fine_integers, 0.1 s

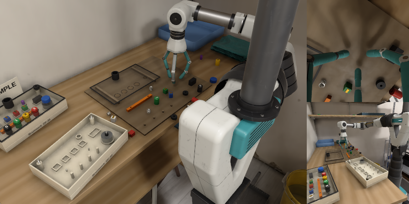R 492 -398 35, -1 0 -100, -100 -3 1, 43, tips 0 -28 200, 24 14 199, -24 14 199. Base. Camera -127 376 711, 54 -55 -64, -71 -70 0
49230,-39836,3456,22463,-21861,-47,4271,0,-2793,19967,2391,1376,19900,-2387,1416,19911,0,0,0

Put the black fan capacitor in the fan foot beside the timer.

46489,-41964,5689,22539,-21849,-48,4332,0,-2830,19899,2426,1384,19907,-2413,1442,19919,6,5,-1
